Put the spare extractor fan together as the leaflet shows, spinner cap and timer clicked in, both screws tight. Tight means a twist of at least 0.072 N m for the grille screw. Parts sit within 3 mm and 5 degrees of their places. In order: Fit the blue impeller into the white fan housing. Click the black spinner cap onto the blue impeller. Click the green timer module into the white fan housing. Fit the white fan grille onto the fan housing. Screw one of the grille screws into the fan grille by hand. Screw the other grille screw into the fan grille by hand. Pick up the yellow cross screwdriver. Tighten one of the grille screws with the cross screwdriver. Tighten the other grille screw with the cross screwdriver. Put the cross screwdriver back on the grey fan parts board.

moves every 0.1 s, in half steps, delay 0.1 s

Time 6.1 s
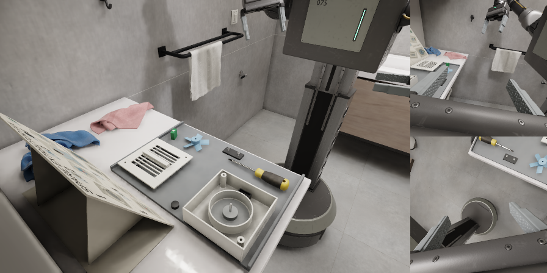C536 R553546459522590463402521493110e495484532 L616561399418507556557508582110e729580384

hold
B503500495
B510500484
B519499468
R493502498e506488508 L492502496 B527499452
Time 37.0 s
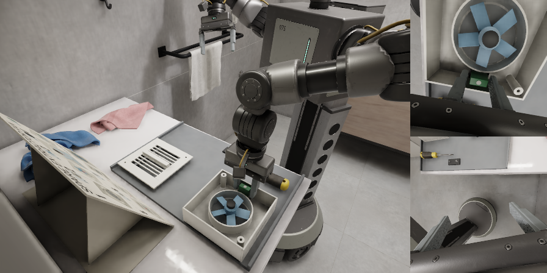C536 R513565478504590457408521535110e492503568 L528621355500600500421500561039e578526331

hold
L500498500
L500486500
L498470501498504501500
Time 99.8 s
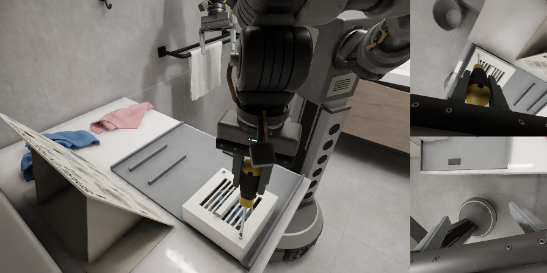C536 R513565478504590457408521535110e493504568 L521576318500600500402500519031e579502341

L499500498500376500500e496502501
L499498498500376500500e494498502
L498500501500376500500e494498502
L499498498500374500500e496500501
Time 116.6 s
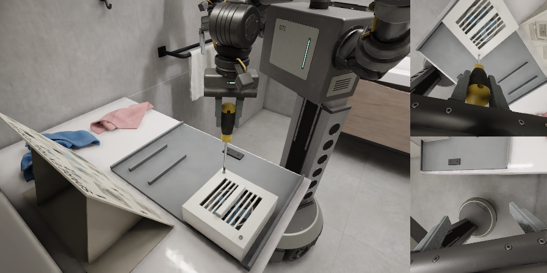C536 R513565478504590457408521535110e492503568 L515576366500600500401500483031e574494350

L499500498500374500500e497500502
L499500498500376500500e498498504
L498498497500376500500e497500502
L499498496500376500500e498498501
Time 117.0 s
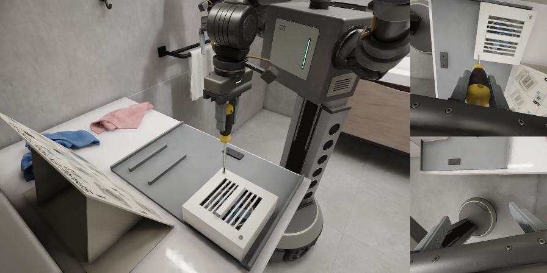C536 R513565478504590457408521535110e492504568 L514576366500600499448499414031e573495350

L501500494500376500500
L502502496500384500500e499508496
L502508499500422500500
L500512500
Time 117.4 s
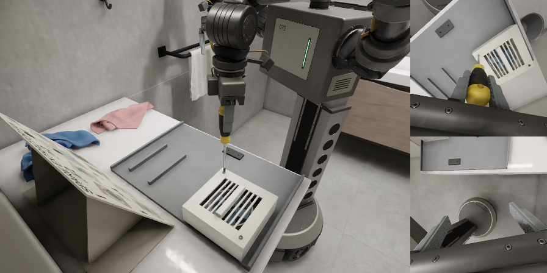C536 R513566478504590457408521534110e493504568 L514576365500600500526500403031e573496349

L500512500500494500500
hold
hold
hold
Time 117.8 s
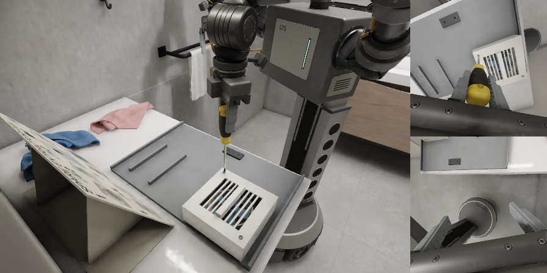C536 R514565478504590457408520534110e493504568 L514576365500600499533499406031e573496349

L500512500503548500500
L500512503503596500500e501492504
L498512504502624499500e502486509
L499512506502626499500e500486510
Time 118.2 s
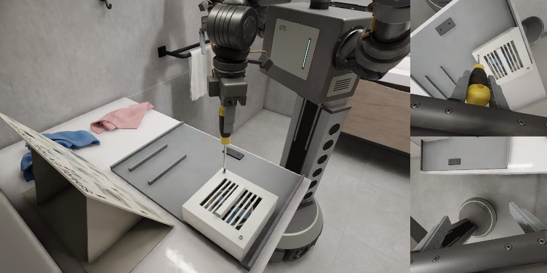C536 R514565478504590457408520534110e492503568 L514576365500600499494499400031e573494350

L501512504502628499500e503488508
L502512503503628500500e504498499
L504512502504626499500e504506492
L504512502503628498500e504504495
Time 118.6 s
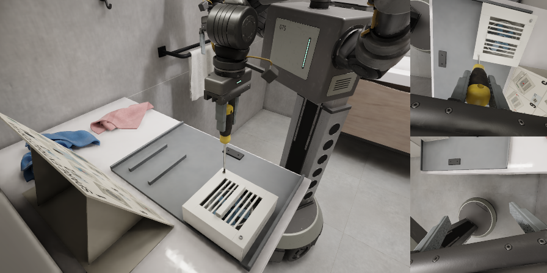C536 R514565478504590457408521534110e492503568 L514576366500600498421498439031e574492352

L504512502503628498500e502508493
L505512504503628498500e502508493
L506512501503628498500e504504492
L507512500503628498500e502508489
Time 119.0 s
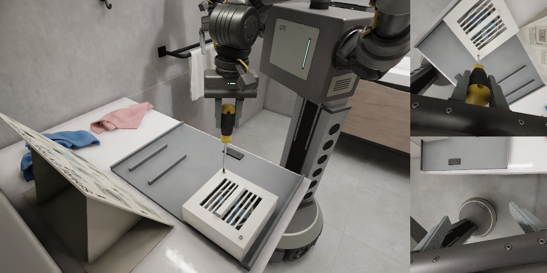C536 R514565478504590457408521534110e493503568 L515576366499600498402499519031e575492351

L506512498503628498500
L505512496503626498500e501512492
L505512496502628496500e500510493
L504512495502628496500e500504497
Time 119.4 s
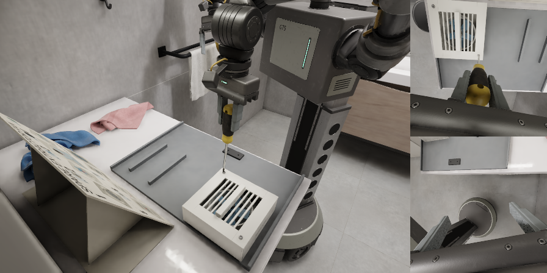C536 R514565478504590457408521534110e492504568 L516576366498600499451500587031e576492350

L504512495502628496500e496506495
L502512496500626497500e496508495
L502512496500626497500
L501512494500628497500e495508496
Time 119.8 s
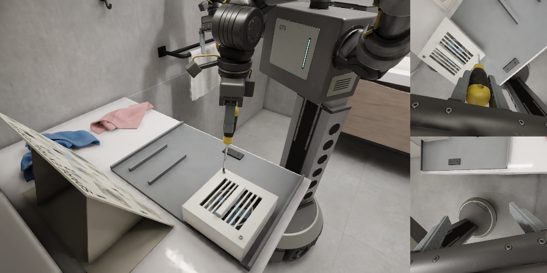C536 R514565478504590457408521535110e492503568 L516576365498600500534501594031e576492350

L499512496500626497500
L499512496500618497500
L499504496500580497500
L500498497500528497500
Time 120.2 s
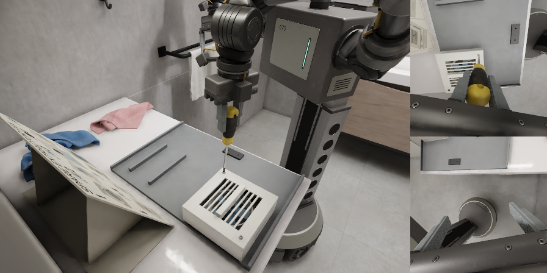C536 R514565478504590457408521535110e492503568 L516576365499600500591501541031e576492350

L503496500500462497500
L502496503500410500500
L502498503500382500500e502512489
L502498503500378500500e501506494
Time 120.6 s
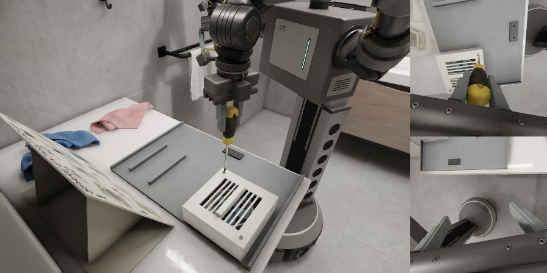C536 R513565478504590457408521534110e492503568 L516576365500600500573500568031e576493349

L502500503500376500500
L501500504500376500500
L501500504500376500500e497512492
L499498506500376500500e498496504
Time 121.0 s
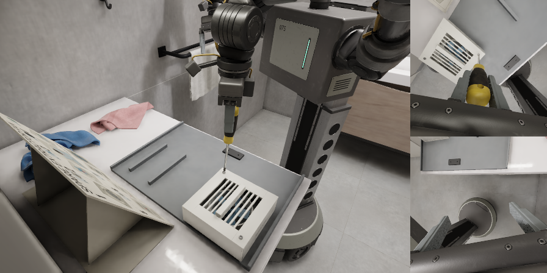C536 R513565478504590457408521535110e493503568 L516576365500600500497500600031e575495348

L499500506500376500500e498494507
L498498504500374500500
L497500502499374498500e496498505
L496500501500374500500
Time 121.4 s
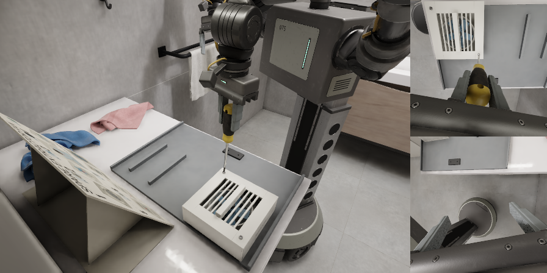C536 R513565478504590457408521534110e493504568 L516576366499600500422499563031e575495348

L496500501500376500500e495500504
L497500500500376500500e496496505
L497498500500376500500
L497498500500378500500e494500502
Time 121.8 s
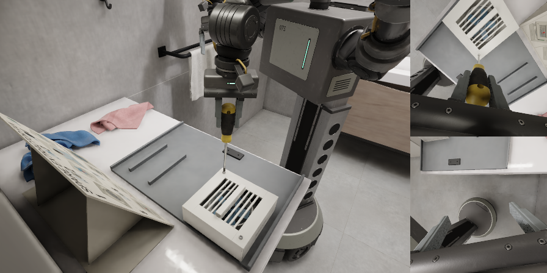C536 R513565478504590457408521535110e492503568 L515576366500600500402500482031e574495349

L496500498500378500500e496496505
L498500497502374499500
L499500496500376500500e498498504
L499500496500376500500e500498503
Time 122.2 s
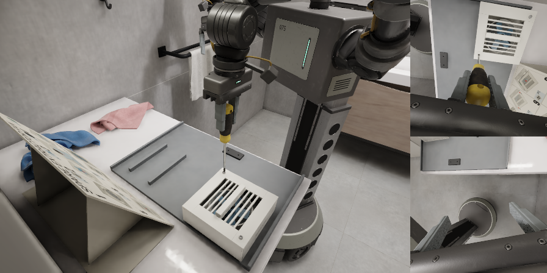C536 R513565478504590457408521535110e492503568 L514576366500600500449500414031e573495349

L499498496500376500500
L500500497500382500500e498512491
L500508497500424500500
L502514499500468500500
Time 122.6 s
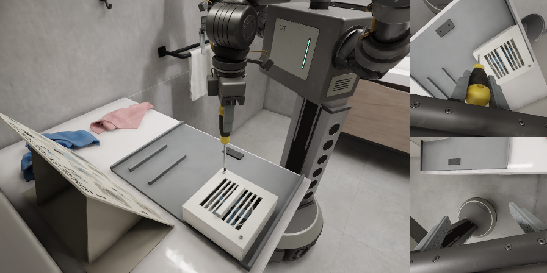C536 R513565478504590457408521535110e492503568 L514576365500600500527500404031e573496349

hold
L503508500
hold
hold
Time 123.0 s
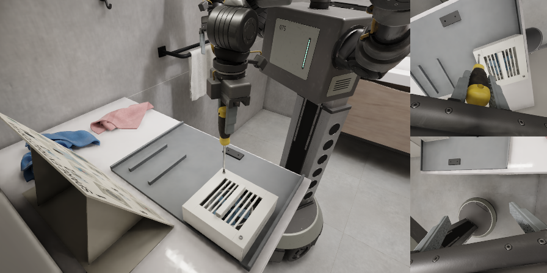C536 R514565478504590457408521534110e492503568 L514577365499600499533500406031e573497348

hold
L503506500500548497500
L502506503500596497500
L502506503500624497500e500484513
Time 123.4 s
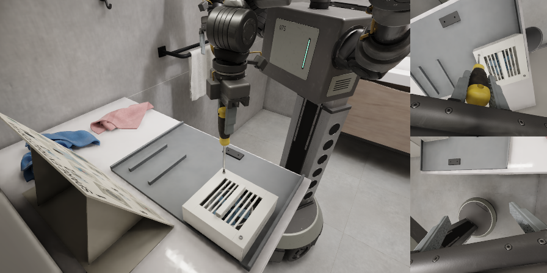C536 R514565478504590457408521535110e492504568 L514577365499600499515500401031e573496348

L502506503500626497500
L504506505500626497500
L505506504499626498500e502484513
L504506502502628499500e502496503
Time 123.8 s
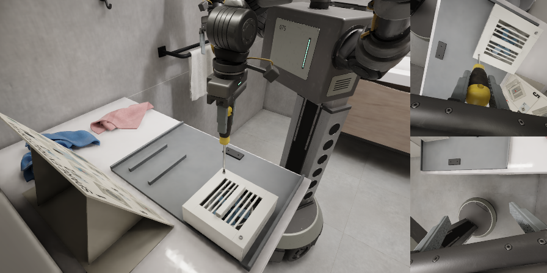C536 R514565478504590457408521535110e492503568 L514577366499600499436499423031e574493351

L506506501502626499500
L506506501502628499500
L506506501500626500500e502502496
L504506499500626500500
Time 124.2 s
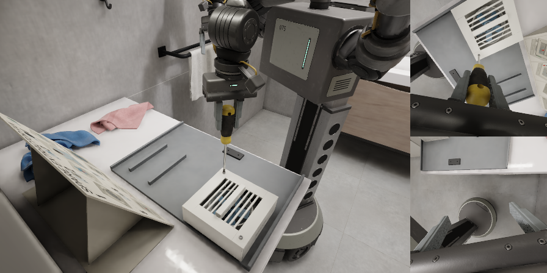C536 R514565478504590457408521534110e492504568 L515577366499600500400499499031e575492351

L504506499500628500500e501508492
L505506496502626499500
L505506496502626499500
L502506496502628499500e501508492
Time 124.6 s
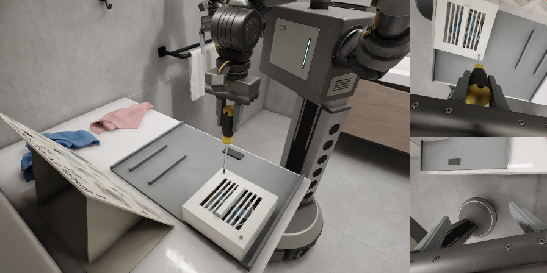C536 R514565478504590457408521534110e492503568 L516577366499600499433500574031e576492351

L503506498502628499500
L502506496502626499500
L500506497502626499500e499506496
L500506497502628499500
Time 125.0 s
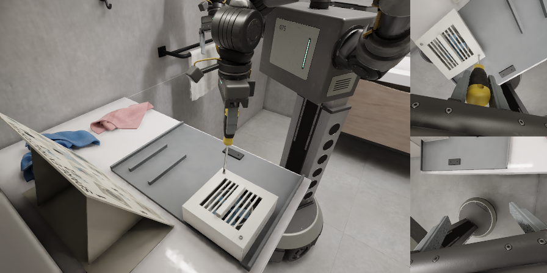C536 R513565478504590457408521535110e492503568 L516577365499600500512501599031e576492350

L498506497502628499500e496508495
L498508497503628498500
L499506498502620499500
L500498500502580499500
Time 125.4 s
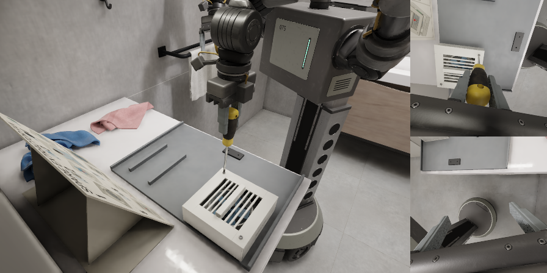C536 R514565478504590457408521535110e492503568 L515577364499600500583501555031e576492350

L501492502502528499500
L501490502503462498500
L505492504502410499500
L505498504500380500500
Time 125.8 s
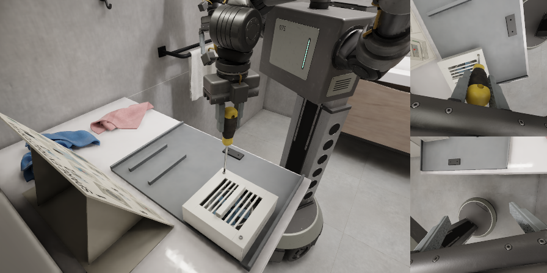C536 R513565478504590457408521535110e492503568 L516576364500600501586500551031e576492350

L502500503500376500500e500510493
L501500504500374500500
L501498504499376498500
L501500504499376498500e496506495
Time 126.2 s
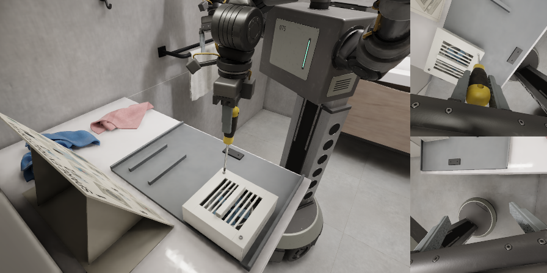C536 R513565478504590457408521535110e493504568 L516576365499600500518500598031e576495348

L500500503500376500500e497498502
L498500504500376500500
L498500504500376500500e498498504
L497500502500376500500e496494508
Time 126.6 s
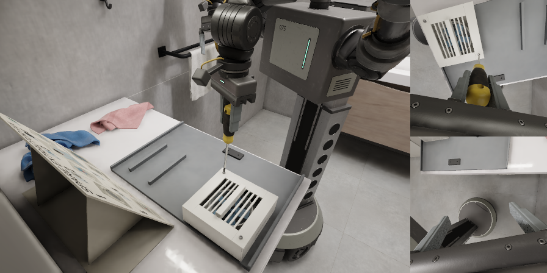C536 R513565478504590457408521535110e492503568 L516576366500600500438500578031e575495348

L497498502500376500500
L497498502500374500500e495500504
L497500500499376498500e495498506
L496500498499376498500
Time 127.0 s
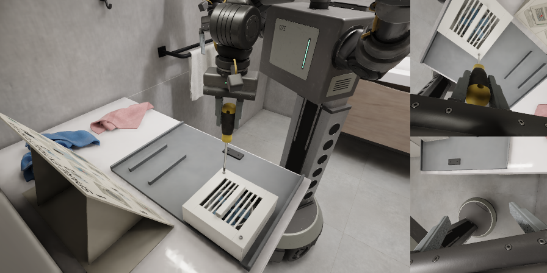C536 R513565478504590457408521535110e493504568 L515576366500600500400500504031e574495349

L496500498500376500500e495498504
L496500498500376500500
L498498497500376500500e497502500
L499500496500374500500e500498503
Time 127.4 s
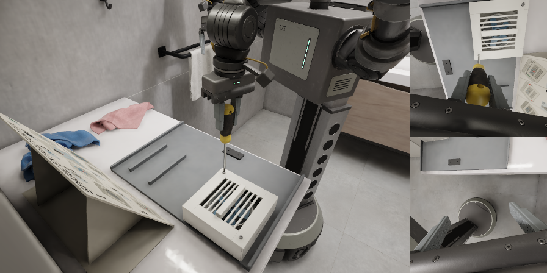C536 R513565478504590457408521535110e492503568 L514576366500600499431500428031e573495349

L499498496500374500500
L500498497500376500500e500504497
L500500497500384500500e499504496
L500508497500422500500
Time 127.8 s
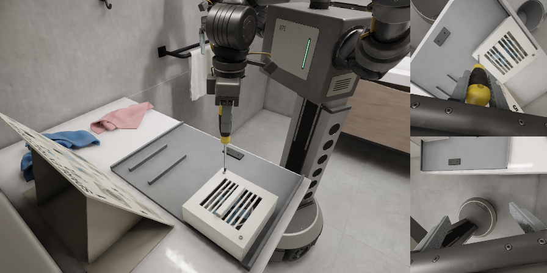C536 R513565478504590457408521535110e492503568 L514576365501600500510500400031e573496349

L500514500500468500500
hold
L500512500
hold
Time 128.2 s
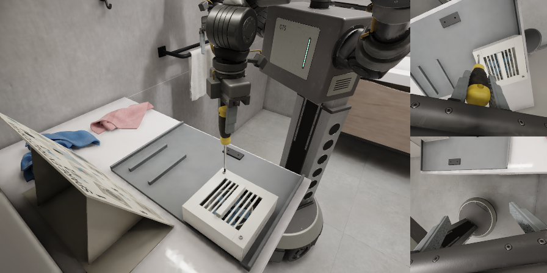C536 R514565478504590457408520534110e492503568 L514577365500600499533499406031e573496349

hold
L500512500503548500500
L500512503503596500500e502492506
L500512503502624499500e503486510
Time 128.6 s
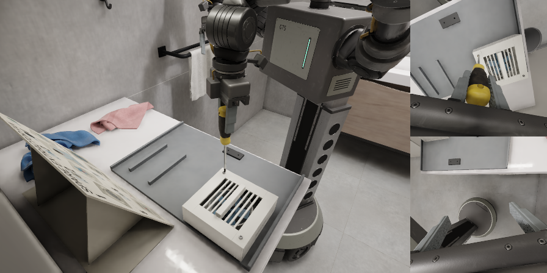C536 R514565478504590457408521534110e492503568 L514577365500600499515499401031e573495349

L501512504502628499500e501486512
L501512504502626499500e504488509
L502512503502626499500e503502498
L504512502503626500500
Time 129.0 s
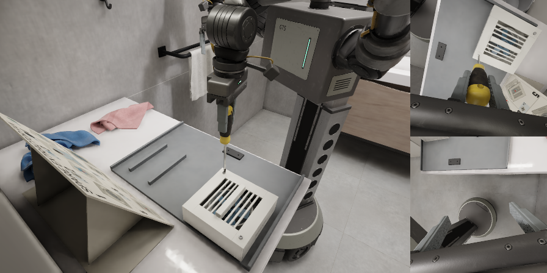C536 R514565478504590457408521534110e492504568 L514577366500600498436499423031e574492352

L504512502504628499500
L504512502503628498500e503508490
L504512502502628499500e502506493
L506512501503626498500e506506491
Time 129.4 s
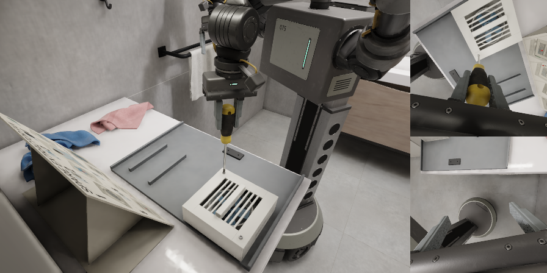C536 R514565478504590457408520535110e492503568 L515577366499600498400499499031e575492351

L506512498503626498500e503508490
L505510496502626499500
L504508495502626499500e503508490
L502508496500626500500e502506493
